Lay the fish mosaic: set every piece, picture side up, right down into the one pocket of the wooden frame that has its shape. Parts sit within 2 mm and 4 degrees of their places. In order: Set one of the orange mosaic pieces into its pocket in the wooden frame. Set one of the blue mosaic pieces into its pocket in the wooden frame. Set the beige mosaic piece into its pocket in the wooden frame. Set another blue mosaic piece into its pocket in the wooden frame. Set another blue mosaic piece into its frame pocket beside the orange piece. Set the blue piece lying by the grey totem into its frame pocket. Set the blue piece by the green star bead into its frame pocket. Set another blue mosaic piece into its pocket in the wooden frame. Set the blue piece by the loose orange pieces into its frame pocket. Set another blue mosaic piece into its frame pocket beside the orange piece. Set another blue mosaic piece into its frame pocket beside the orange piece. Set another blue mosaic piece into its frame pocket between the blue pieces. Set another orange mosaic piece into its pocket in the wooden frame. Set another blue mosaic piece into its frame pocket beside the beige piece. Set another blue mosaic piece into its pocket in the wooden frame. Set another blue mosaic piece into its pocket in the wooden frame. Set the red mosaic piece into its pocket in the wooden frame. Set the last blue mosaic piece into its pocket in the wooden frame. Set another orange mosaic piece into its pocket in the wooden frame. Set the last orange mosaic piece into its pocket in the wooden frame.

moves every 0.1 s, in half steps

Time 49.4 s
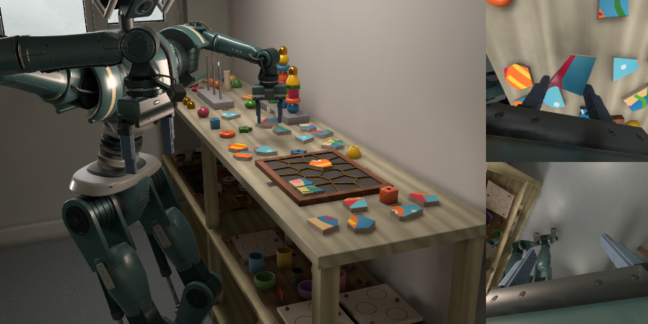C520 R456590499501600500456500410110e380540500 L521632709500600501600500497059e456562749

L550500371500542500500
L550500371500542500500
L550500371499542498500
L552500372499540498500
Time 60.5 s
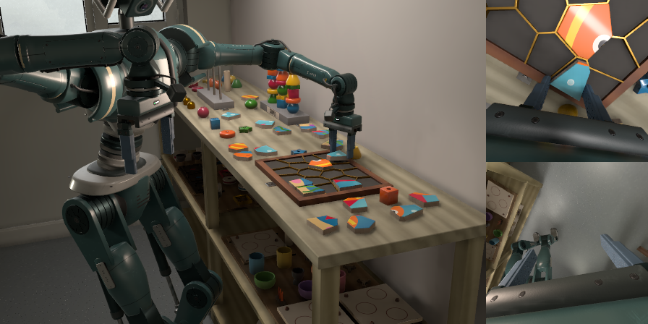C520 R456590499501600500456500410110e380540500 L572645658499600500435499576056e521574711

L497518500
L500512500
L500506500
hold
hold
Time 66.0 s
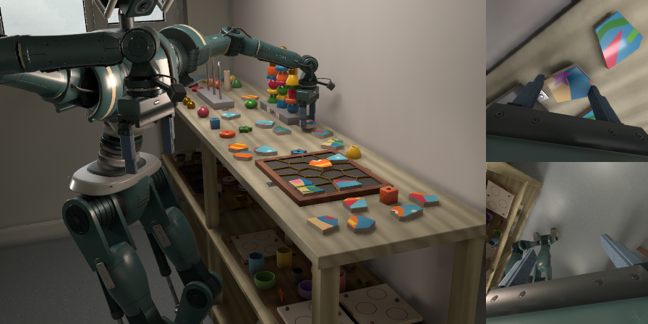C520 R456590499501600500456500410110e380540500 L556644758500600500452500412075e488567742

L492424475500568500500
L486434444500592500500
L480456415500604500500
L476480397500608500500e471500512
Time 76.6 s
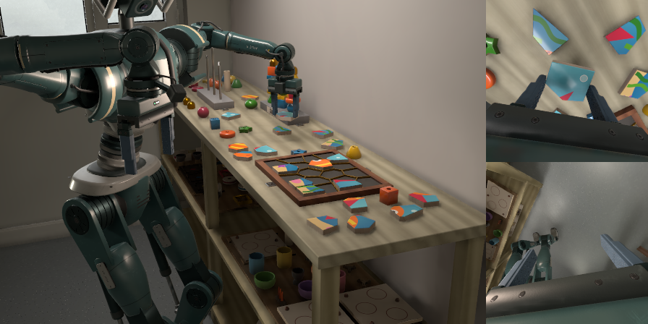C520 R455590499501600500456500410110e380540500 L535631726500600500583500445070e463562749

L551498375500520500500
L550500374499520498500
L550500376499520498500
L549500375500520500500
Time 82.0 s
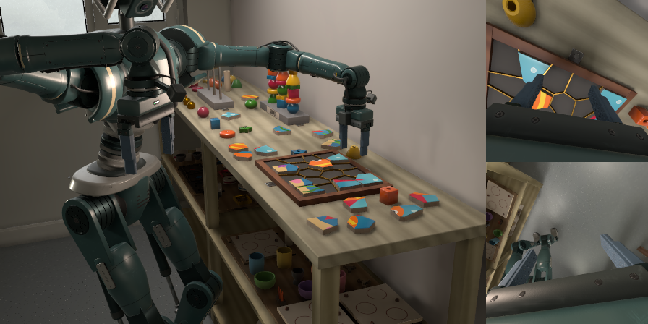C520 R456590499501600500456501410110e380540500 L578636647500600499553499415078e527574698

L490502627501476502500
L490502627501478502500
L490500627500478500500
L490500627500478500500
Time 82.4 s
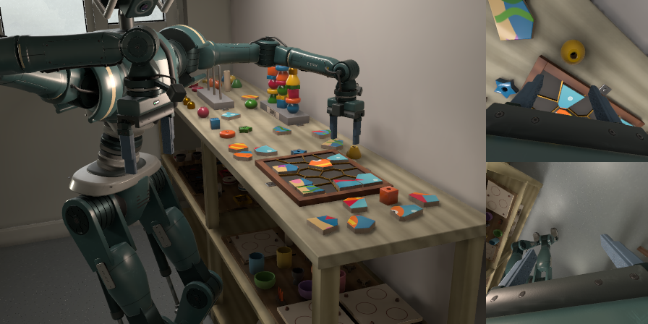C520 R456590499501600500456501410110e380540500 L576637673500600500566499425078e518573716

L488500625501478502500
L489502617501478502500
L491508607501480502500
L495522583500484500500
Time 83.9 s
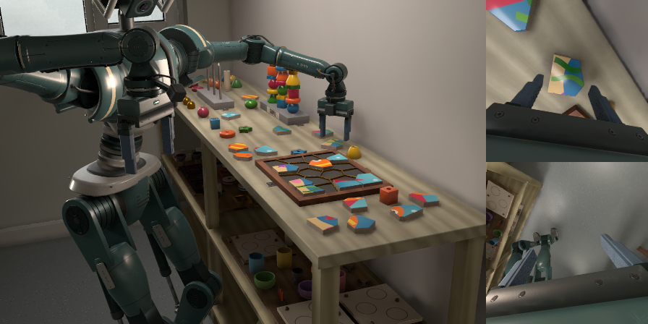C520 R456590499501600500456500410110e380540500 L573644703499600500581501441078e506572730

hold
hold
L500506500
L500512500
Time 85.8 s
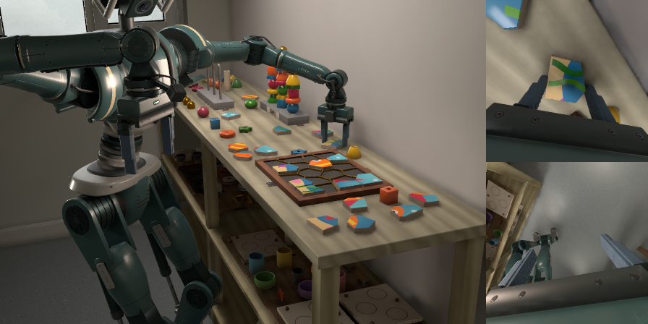C520 R456590499501600500456500410110e380540500 L573650703499600500581501441065e507573729

L499468498500498500500
L491444492500488500500
L480428480500476500500
L456440454500468500500
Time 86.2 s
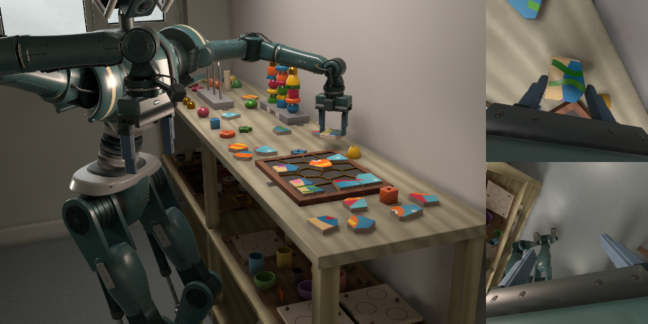C520 R456590499501600500456500410110e380540500 L571638700499600500587501450065e505570731

L432462432500462500500
L416484416500458500500
L412494412500456500500
L411500410501456502500
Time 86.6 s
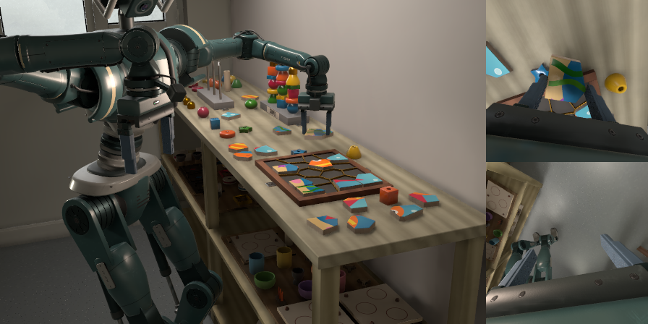C520 R456590499501600500456500410110e380540500 L553635683500600501598500478065e501569734

L411502410500458503500
L411502410498458501500
L412502412498456501500
L419502420500458500500e531506474
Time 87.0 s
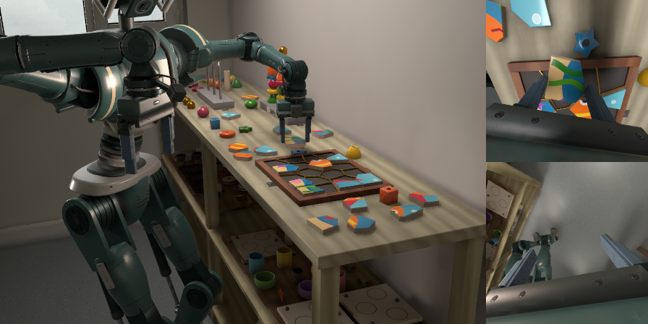C520 R456590499501600500456500410110e380540500 L535635664500600501600500509065e504570732

L428506427501464502500e535508470
L442516441498470501500e531508471
L455528457498474501500
L474530475498482501500
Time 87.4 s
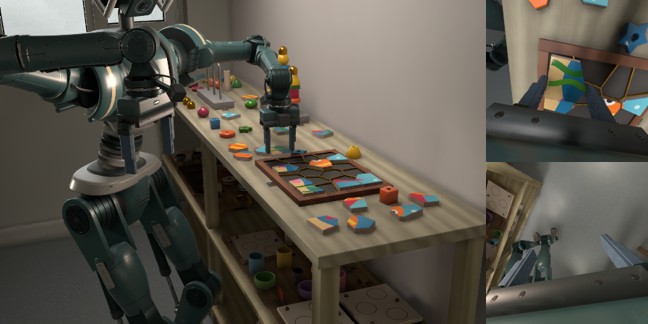C520 R456590499501600500456500410110e380540500 L524639653499600500596501529065e510572726

L488526489500490500500
L497516497500494500500
hold
hold
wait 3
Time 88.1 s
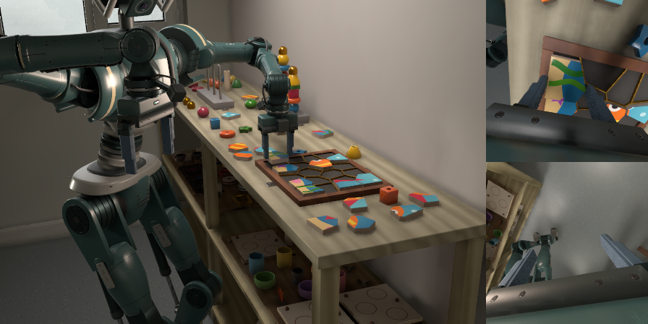C520 R456590499501600500456500410110e380540500 L523642653499600500595501532065e511574725

L501498502
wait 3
L500506500
L500512500
L498518501
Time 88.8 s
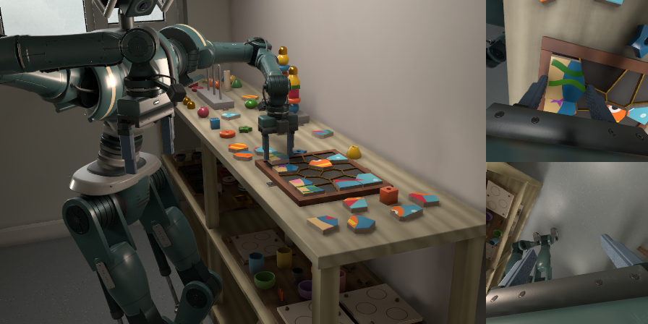C520 R456590499501600500456500410110e380540500 L523643653499600500595501532065e511574725

L500520500
L499516498
L500512500
hold
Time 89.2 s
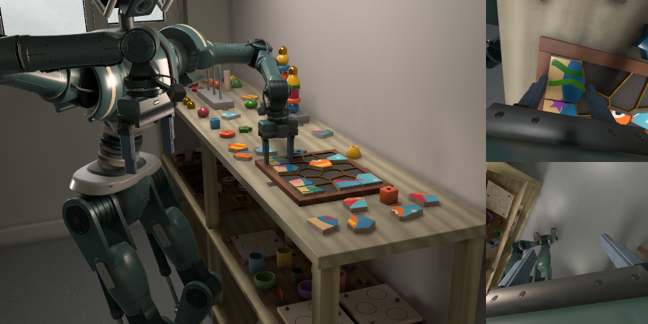C520 R456590499501600500456500410110e380540500 L523647653499600500595501532065e511575724

L500502500
hold
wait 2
L500500500500500500510
L500500500500500500508
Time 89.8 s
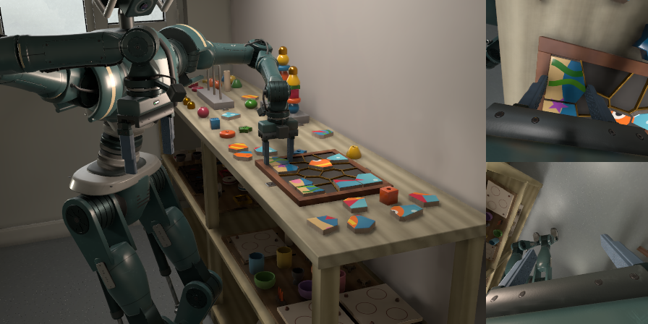C520 R456590499501600500456500410110e380540500 L523647653500600500595500532067e511575724

hold
hold
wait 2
L500486500
L498470507
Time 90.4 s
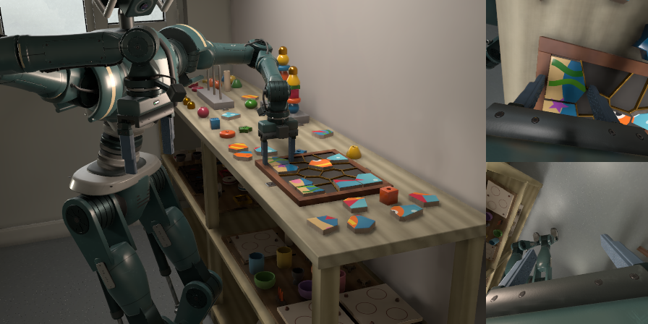C520 R456590499501600500456500410110e380540500 L523646653499600500595500532073e511575725

L492460531500496500500
L485462560500492500500
L478476592500488500500
L472492613500486500500
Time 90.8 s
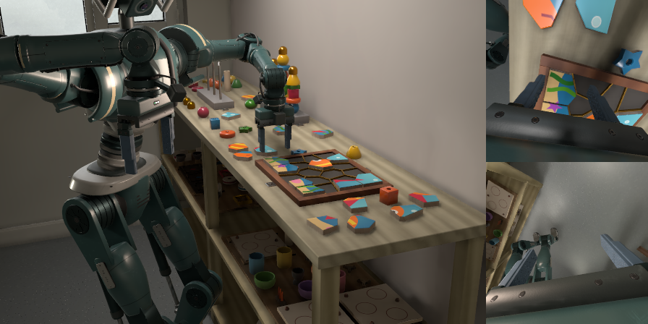C520 R456590499501600500456501410110e380540500 L521639664500600500593500537073e500570735

L471500614500486500500
L473504601500488500500
L479514583501490502500e414478531
L483522564501492502500e437486519
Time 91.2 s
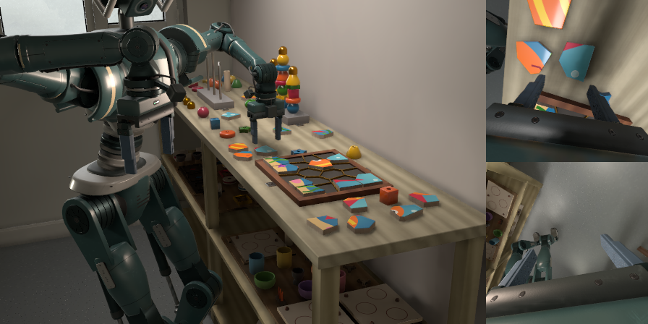C520 R455590499501600500456501410110e380540500 L515640685499600500589501545073e478563746

L491526539
L496524519502498499500
L500516506502498499500
L500506500
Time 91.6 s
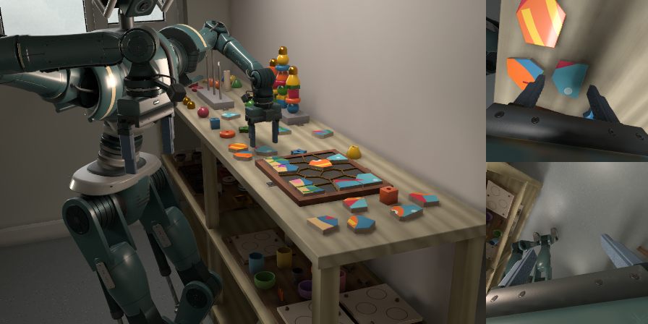C520 R456590499501600500456500410110e380540500 L514644691500600501588500547073e474561747

hold
hold
L500502500500500500489
L501504502
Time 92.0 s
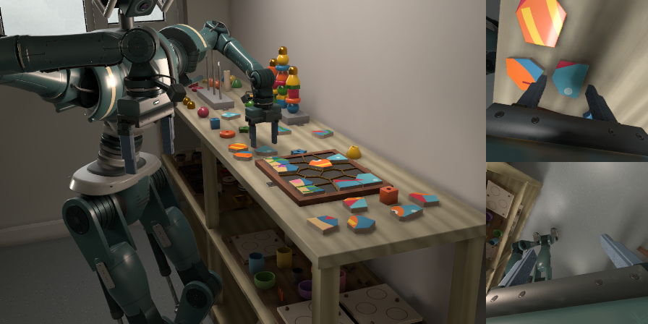C520 R456590499501600500456500410110e380540500 L514645691500600501588500548063e474561747

L501508502
L498514501
L498518501
L500518500
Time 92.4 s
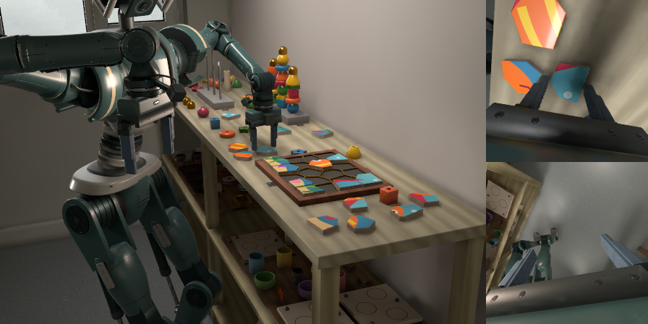C520 R456590499501600500456500410110e380540500 L514648691500600501588500548062e475562747

L502516499
L500512500
L500506500
hold
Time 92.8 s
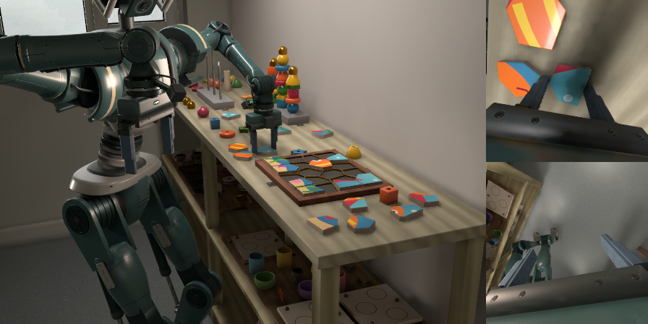C520 R456590499501600500456500410110e380540500 L514650691500600501588500548062e476562746

hold
L500500500500500500492
hold
hold
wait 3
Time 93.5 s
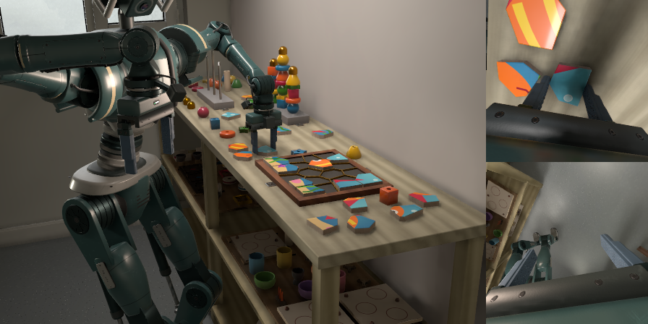C520 R456590499501600500456500410110e380540500 L514650691500600501588500548058e476562746

L500484500
L502466499
L509440492500502500500
L522426479500504500500
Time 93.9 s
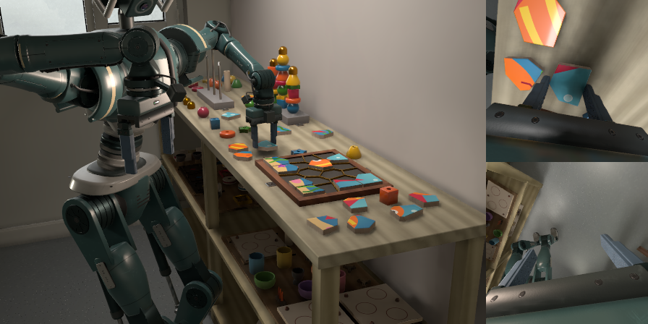C520 R456590499501600500456500410110e380540500 L515643690500600501588500547057e474561747

L548438454500506500500
L575462428500506500500
L591484412501506502500
L593496408500506500500
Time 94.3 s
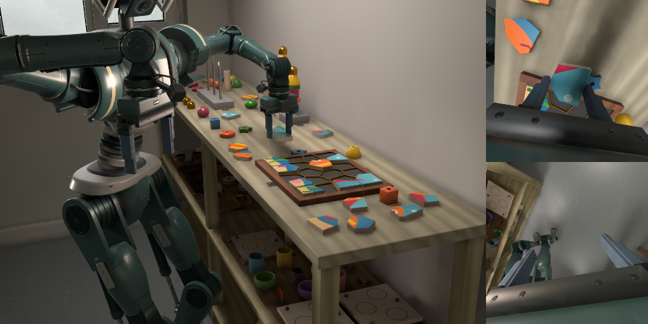C520 R456590499501600500456500410110e380540500 L528634677499600501590500544057e491566740

L591500410500506500500
L591500410500506500500e602522416
L594500407500506497500
L596498409500506497500
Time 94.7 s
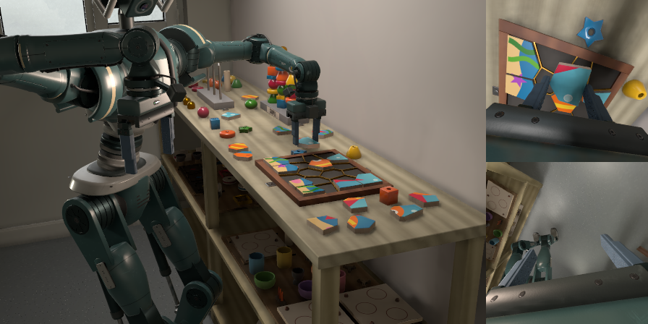C520 R456590499501600500456500410110e380540500 L547634658499600501592501540057e513572723

L592498411499508498500
L591500412499508498500
L588504415499506498500
L580508424500504497500
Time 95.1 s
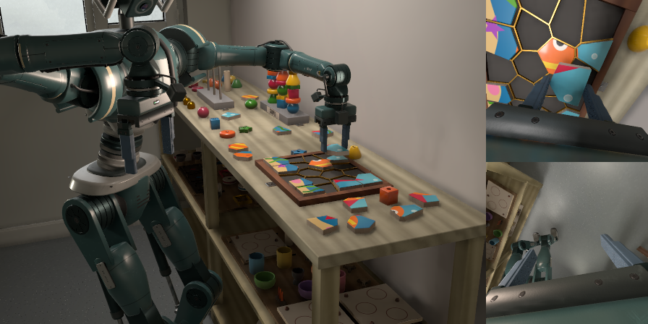C520 R456590499501600500456500410110e380540500 L566635640498600501594501535057e526575702

L563520441500504497500
L546532458500504497500
L529536478
L515530493
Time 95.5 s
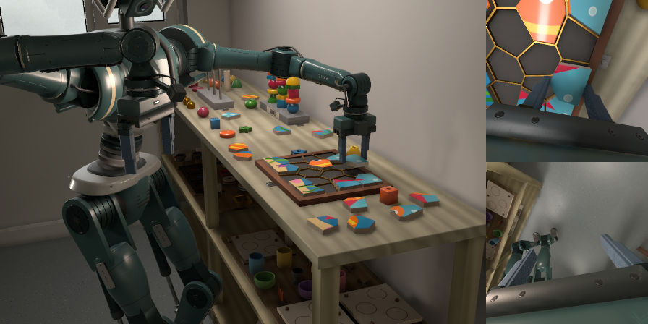C520 R456590499501600500456500410110e380540500 L576640630499600501594500533057e530577687

L503518500500502500500
hold
hold
hold
L501506502
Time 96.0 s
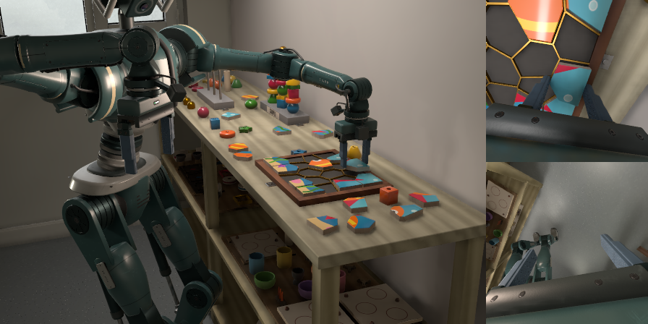C520 R456590499501600500456500410110e380540500 L577642630499600501595500532057e530578687

L500512500
L500518500
L500520500
L500520500
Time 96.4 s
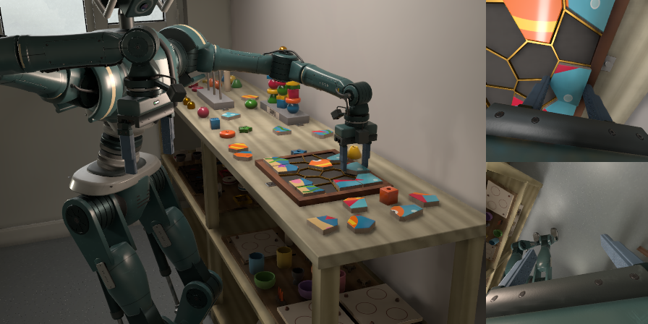C520 R456590499501600500456500410110e380540500 L577646630499600501595500532057e530580686

L502514499499500498500
L500508500
hold
hold
L500504500500500500510
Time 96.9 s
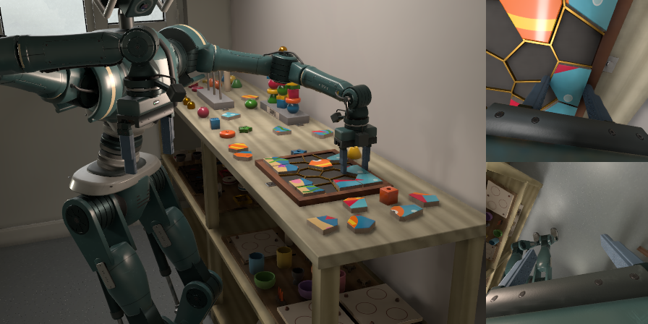C520 R455590499501600500456500410110e380540500 L577647630500600501595500532058e530581686

L500504500500500500508
hold
L500500500
hold
hold
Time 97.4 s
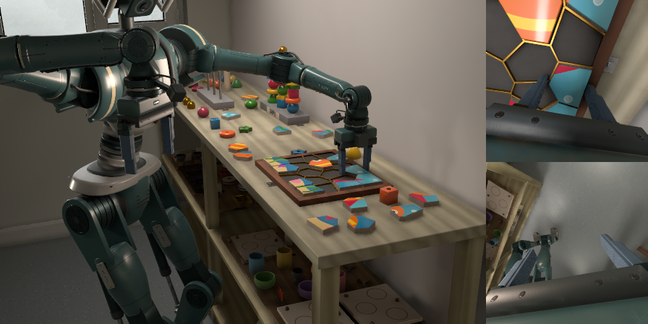C520 R456590499501600500456500410110e380540500 L577648630500600501595500532066e530581686

L501480502
L500460506
L492442525500496500500
L480440551500494500500
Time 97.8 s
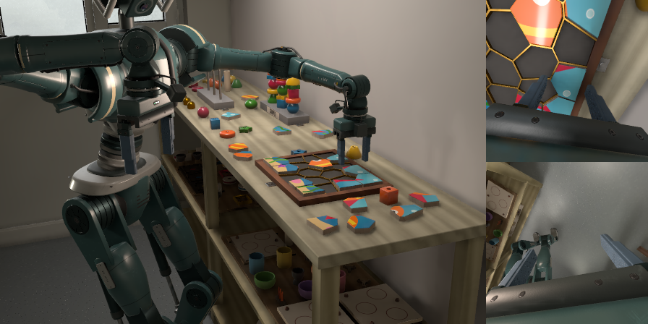C520 R456590499501600500456501410110e380540500 L576639633500600501594500534066e530578689

L466456587500494500500e474472593
L457480613500494500500e458478611
L453496627500494500500
L453500627498492501500
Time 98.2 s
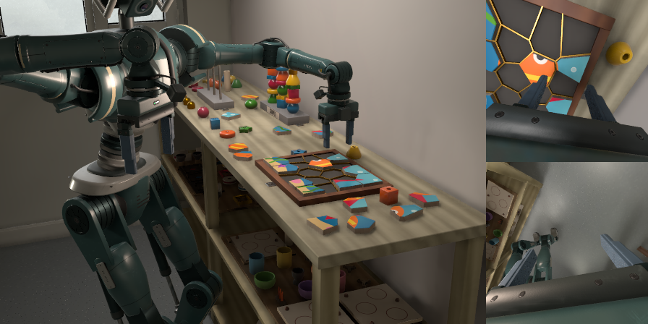C520 R456590499501600500456501410110e380540500 L567635656501600501593499538066e522573711

L451502625498492501500
L451502625501492502500
L450500626501494502500
L453500627501494502500
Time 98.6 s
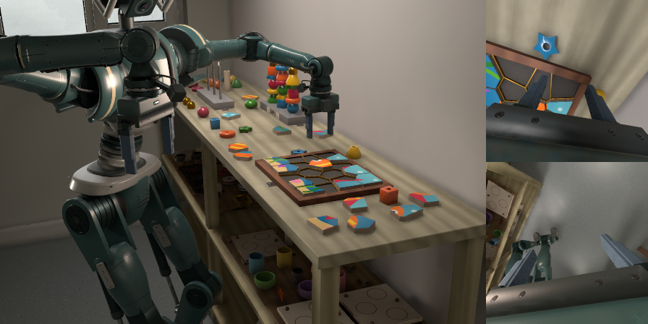C520 R456590499501600500456501410110e380540500 L557635682500600500590500543066e505570731

L453500627500494500500
L451500625498492501500
L451500625500492503500
L454500625501494502500
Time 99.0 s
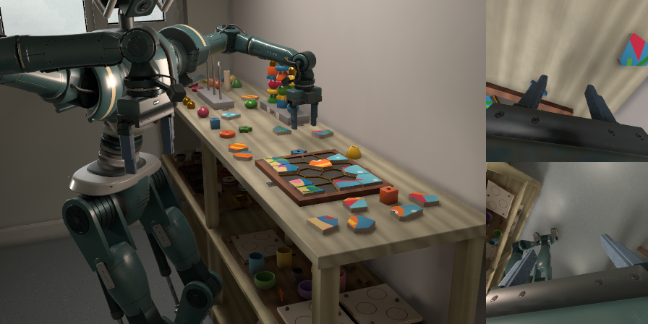C520 R455590499501600500456501410110e380540500 L547635709500600500588500547066e485565743

L453500627500494500500e414480528
L453500624500494500500e414486523
L453504618500492500500
L458510609501492502500
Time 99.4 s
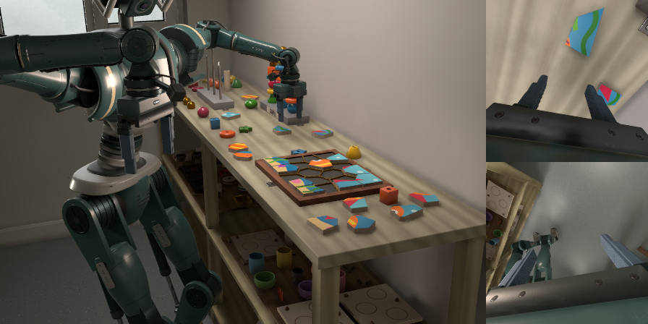C520 R455589499501600500456500410110e380540500 L537635734500600500586500552066e468561748

L467526585501494502500
L479540559500496500500
L489540530
L495532512502498499500
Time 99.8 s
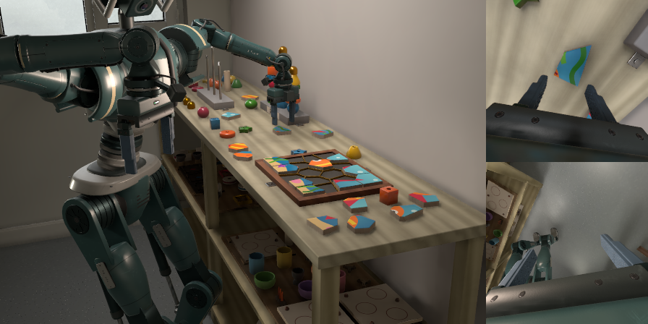C520 R456590499501600500456500410110e380540500 L533642745500600499584501554066e463560749

L500518503
hold
hold
hold
L500506500500500500497
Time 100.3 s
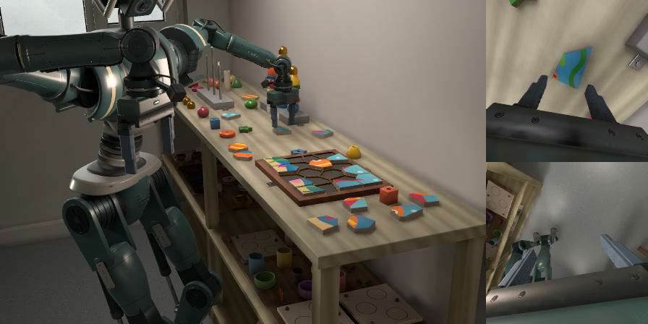C520 R456590499501600500456500410110e380540500 L533644745500600500584500554066e464560749

L500512500
L500520500
L500524500
L499522498
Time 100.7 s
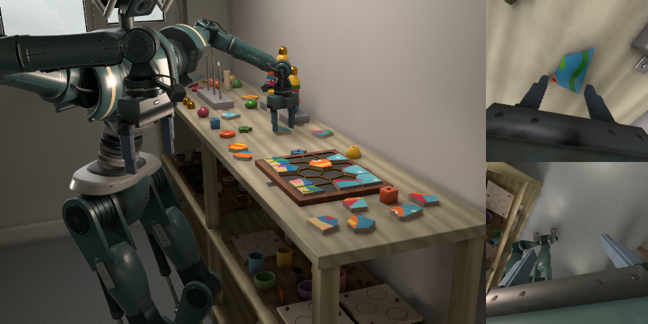C520 R456590499501600500456500410110e380540500 L533648745500600500584500554063e466560749

L500516500
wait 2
L500500500
hold
L500500500500500500486
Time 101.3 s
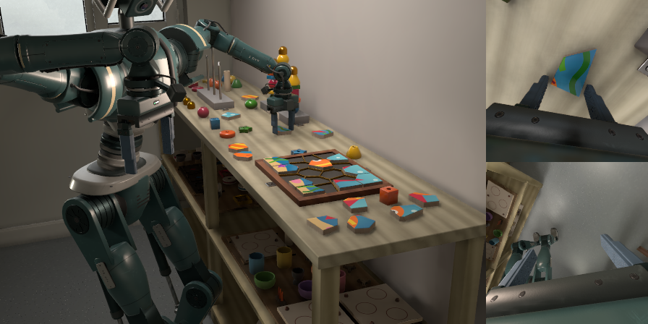C520 R456590499501600500456500410110e380540500 L533650745500600500584500554063e466560748

hold
hold
hold
hold
hold
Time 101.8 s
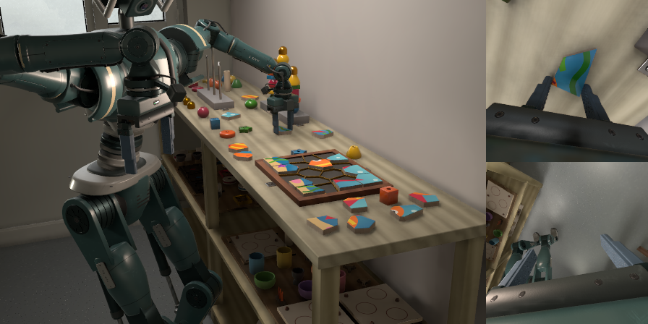C520 R456590499501600500456500410110e380540500 L533650745500600500584500554052e466560748

L500482500e488504502
L500462500
L502436499500494500500
L501424489500484500500
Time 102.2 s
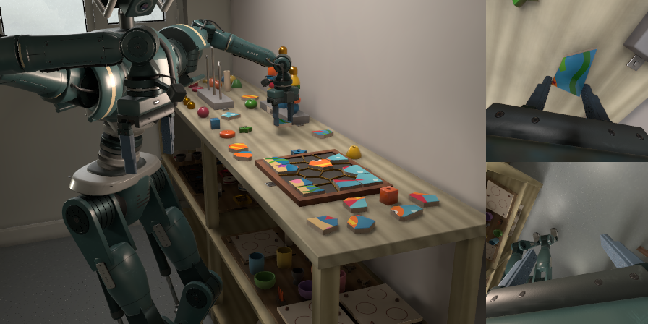C520 R456590499501600500456500410110e380540500 L533640745500600500582500557052e463560749

L506440448500468500500
L509468406501456502500e513504500
L513488379501450502500
L513496373500446500500
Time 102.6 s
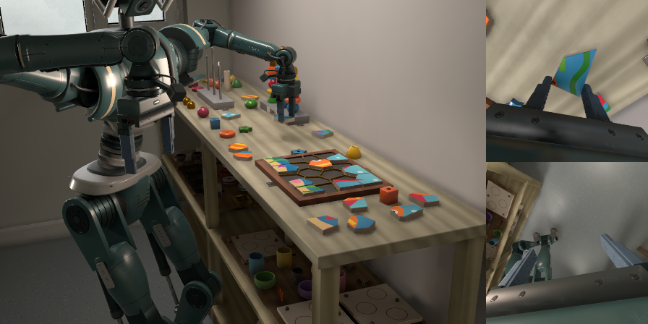C520 R456590499501600500456500410110e380540500 L535634725500600501561499579052e465560749

L512500372498446501500
L513500373498446501500
L515500372500446500500
L514500371500446500500
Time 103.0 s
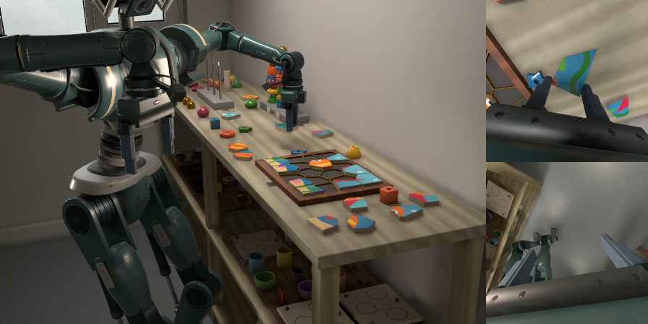C520 R456590499501600500456500410110e380540500 L538634698500600501527499596052e480563745

L512500372500446500500
L512500375500446500500
L513500382500448500500
L512502393499452498500
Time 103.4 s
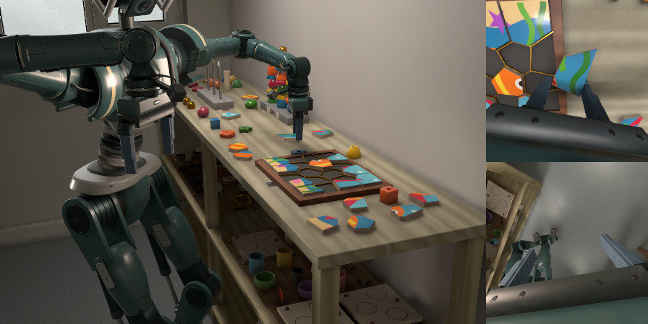C520 R456590499501600500456500410110e380540500 L540634673499600501490498599052e498568736

L510516418499460498500
L506530445500468500500
L501534473498478501500
L501530492500486500500
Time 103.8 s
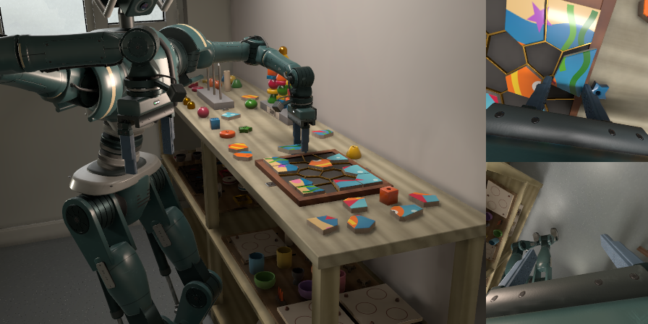C520 R456590499501600500456500410110e380540500 L541640663499600501470499595052e508573728

L500518500500494500500
hold
hold
hold
L500504500
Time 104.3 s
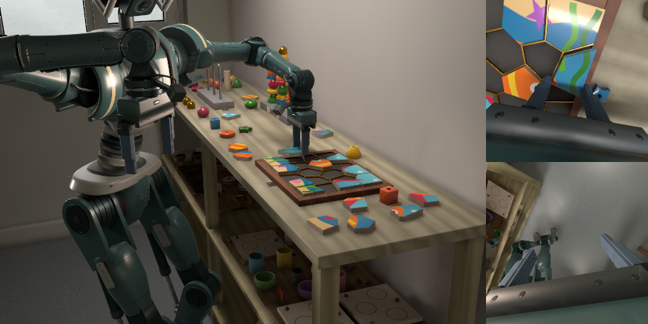C520 R456590499501600500456500410110e380540500 L541641663499600501468499595052e508573728

L500510500
L500518500
L500520500
L500518500
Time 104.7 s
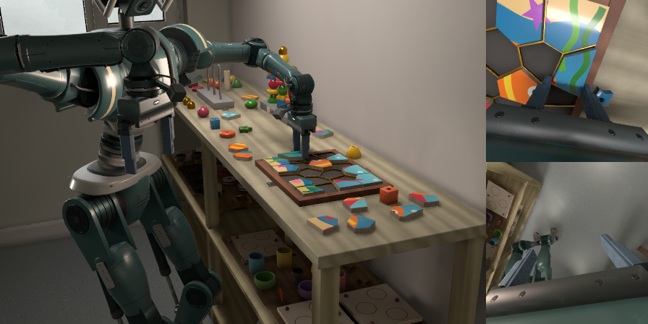C520 R456590499501600500456500410110e380540500 L541645663499600501468499595052e508574727

L500514500
hold
hold
hold
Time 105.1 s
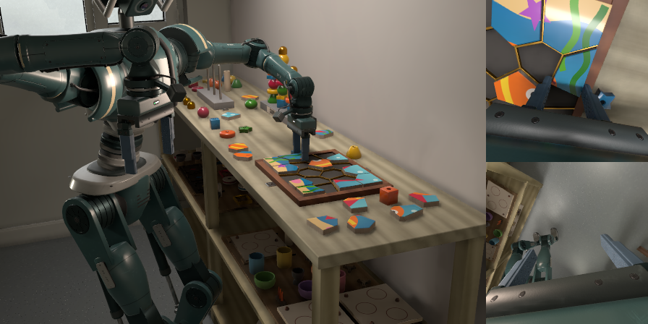C520 R456590499501600500456500410110e380540500 L541647663499600501468499595052e508575727

L500500500500500500510
L500500500500500500508
hold
hold
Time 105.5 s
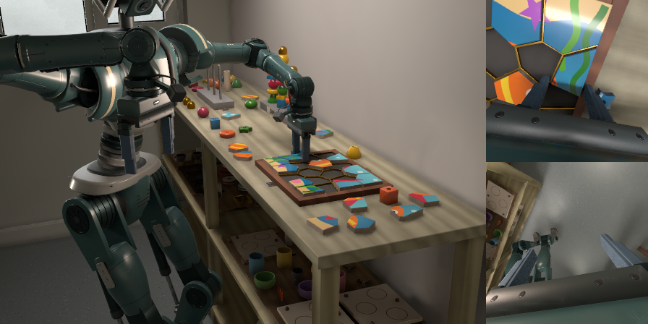C520 R456590499501600500456500410110e380540500 L541647663499600501468499595060e508575727

hold
hold
L500482500500500500515
L500464503500498500500
L498442513500488500500
